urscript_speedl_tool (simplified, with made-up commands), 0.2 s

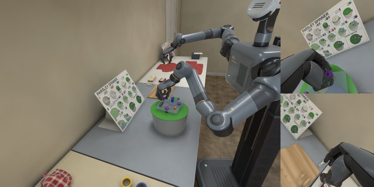R 208 407 1330, 0 100 -1, -100 0 9, 31, tips 17 23 123, 26 70 125, 6 70 125, -13 40 66. L 113 484 841, -1 100 4, 100 1 -5, 17, tips 16 -30 124, 25 -64 125, 6 -63 124, -14 -43 56. Base. Camera 662, -4 47 88, 100 7 0

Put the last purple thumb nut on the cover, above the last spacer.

right: speedl(in_tool([0.000, 0.000, 0.000, 0.00, 0.00, 0.00]), a=5)
right: rq_move(175)
right: set_thumb([0.000, 0.000, 0.000])
right: set_index([0.000, 0.000, 0.000])
right: set_middle([0.000, 0.000, 0.000])
right: set_ring([0.000, 0.000, 0.000])
left: speedl(in_tool([0.002, -0.001, 0.012, -0.03, -0.06, 0.00]), a=5)
left: rq_move(250)
left: set_thumb([0.000, 0.000, 0.000])
left: set_index([0.000, 0.000, 0.000])
left: set_middle([0.000, 0.000, 0.000])
left: set_ring([0.000, 0.000, 0.000])
set_base([0.000, 0.000, 0.00])
